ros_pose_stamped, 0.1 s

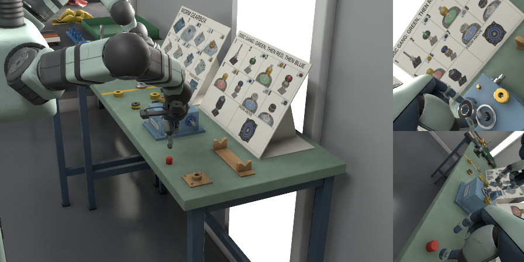R 405 -183 71, 0 0 -100, 25 97 0, 19, tips 13 17 105, 13 61 105, 5 37 62, -9 34 55. L 489 33 140, 0 -1 -100, -100 0 0, 17, tips 13 -18 104, 13 -57 105, 5 -38 53, -8 -36 47. Base. Camera -51 -1400 695, 37 83 -42, 92 -40 1
right_pose: {position: {x: 0.4050, y: -0.1825, z: 0.0706}, orientation: {x: -0.125, y: -0.992, z: -0.001, w: 0.001}}
right_gripper: {position: 0.0191}
right_thumb: {thumb_x: 0.0126, thumb_y: 0.0173, thumb_z: 0.1046}
right_index: {index_x: 0.0130, index_y: 0.0613, index_z: 0.1053}
right_middle: {middle_x: 0.0054, middle_y: 0.0368, middle_z: 0.0620}
right_ring: {ring_x: -0.0086, ring_y: 0.0341, ring_z: 0.0551}
left_pose: {position: {x: 0.4895, y: 0.0326, z: 0.1404}, orientation: {x: 0.707, y: -0.707, z: 0.002, w: 0.002}}
left_gripper: {position: 0.0165}
left_thumb: {thumb_x: 0.0132, thumb_y: -0.0182, thumb_z: 0.1044}
left_index: {index_x: 0.0130, index_y: -0.0570, index_z: 0.1052}
left_middle: {middle_x: 0.0053, middle_y: -0.0377, middle_z: 0.0528}
left_ring: {ring_x: -0.0081, ring_y: -0.0358, ring_z: 0.0469}
base: {forward: 0.0000, left: 0.0000, turn_left: 0.000}

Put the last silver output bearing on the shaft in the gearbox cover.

right_pose: {position: {x: 0.4049, y: -0.1826, z: 0.0705}, orientation: {x: -0.125, y: -0.992, z: 0.000, w: 0.001}}
right_gripper: {position: 0.0184}
right_thumb: {thumb_x: 0.0125, thumb_y: 0.0174, thumb_z: 0.1046}
right_index: {index_x: 0.0129, index_y: 0.0615, index_z: 0.1053}
right_middle: {middle_x: 0.0054, middle_y: 0.0368, middle_z: 0.0621}
right_ring: {ring_x: -0.0086, ring_y: 0.0340, ring_z: 0.0543}
left_pose: {position: {x: 0.4891, y: 0.0316, z: 0.1308}, orientation: {x: 0.707, y: -0.707, z: 0.002, w: 0.002}}
left_gripper: {position: 0.0015}
left_thumb: {thumb_x: 0.0142, thumb_y: -0.0334, thumb_z: 0.1011}
left_index: {index_x: 0.0146, index_y: -0.0430, index_z: 0.1007}
left_middle: {middle_x: 0.0054, middle_y: -0.0378, middle_z: 0.0527}
left_ring: {ring_x: -0.0081, ring_y: -0.0358, ring_z: 0.0468}
base: {forward: -0.0001, left: 0.0000, turn_left: 0.000}
